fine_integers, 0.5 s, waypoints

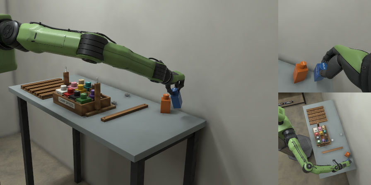R 516 -636 147, 48 10 -87, 85 -30 44, 23, tips 15 26 124, 24 64 125, 7 64 126, -10 43 56. Base. Camera -671 -1166 557, 81 49 -32, 53 -85 4
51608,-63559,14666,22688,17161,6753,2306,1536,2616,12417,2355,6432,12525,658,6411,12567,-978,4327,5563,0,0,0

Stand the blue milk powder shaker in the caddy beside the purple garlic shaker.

50888,-63536,15066,22706,16997,6872,862,1634,3812,12127,2269,5937,12373,639,5872,12366,-977,4335,5565,-4850,-65,323
